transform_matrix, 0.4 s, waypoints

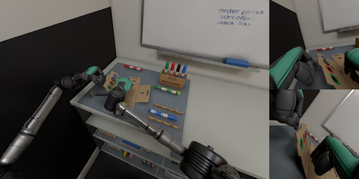R 616 39 42, 48 -11 -87, 85 -18 49, 0, tips 21 44 80, 17 47 124, 6 44 74, -10 40 66, -22 39 60. L 657 139 81, 30 -55 -78, -91 8 -41, 0, tips 21 -44 80, 17 -48 125, 7 -43 74, -10 -40 66, -23 -39 60. Base. Head -2 36. Camera 146 -3 490, 72 -3 -69, -3 -100 0
right matrix: 0.213 0.853 0.477 0.616 0.977 -0.183 -0.110 0.039 -0.007 0.490 -0.872 0.042; gripper: 0.000; thumb: 0.021 0.044 0.080; index: 0.017 0.047 0.124; middle: 0.006 0.044 0.074; ring: -0.010 0.040 0.066; little: -0.022 0.039 0.060
left matrix: -0.287 -0.910 0.300 0.657 -0.832 0.083 -0.548 0.139 0.474 -0.407 -0.781 0.081; gripper: 0.000; thumb: 0.021 -0.044 0.080; index: 0.017 -0.048 0.125; middle: 0.007 -0.043 0.074; ring: -0.010 -0.040 0.066; little: -0.023 -0.039 0.060
base: 0.000 0.000 0.000
head: -0.035 0.632

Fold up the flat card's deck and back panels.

right matrix: 0.213 0.847 0.488 0.610 0.977 -0.182 -0.111 0.051 -0.005 0.500 -0.866 0.035; index: 0.017 0.048 0.125
left matrix: -0.331 -0.904 0.272 0.649 -0.825 0.138 -0.549 0.138 0.458 -0.406 -0.791 0.081; index: 0.017 -0.049 0.124; middle: 0.007 -0.043 0.075; little: -0.022 -0.039 0.060
